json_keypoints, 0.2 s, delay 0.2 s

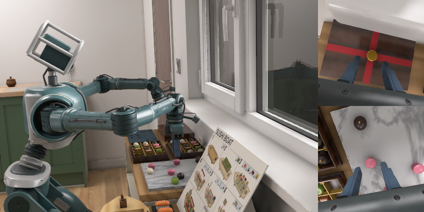R 511 -193 64, 0 0 -100, 1 -100 0, 42. L 576 332 90, 42 1 -91, 1 -100 0, 46. Base. Camera 249 -1777 544, 12 98 -18, 99 -13 -5
{"right": {"points": [511.6, -192.7, 184.4, 511.1, -161.7, 64.5, 511.6, -223.3, 64.4]}, "left": {"points": [525.2, 331.6, 198.8, 576.1, 299.3, 89.8, 575.6, 365.4, 90.1]}, "base": [0.0, 0.0, 0.000]}

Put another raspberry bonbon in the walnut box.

{"right": {"points": [511.7, -192.4, 167.5, 511.0, -163.0, 47.5, 512.0, -221.6, 47.4]}, "left": {"points": [525.3, 331.5, 198.6, 576.1, 299.3, 89.7, 575.6, 365.4, 89.9]}}
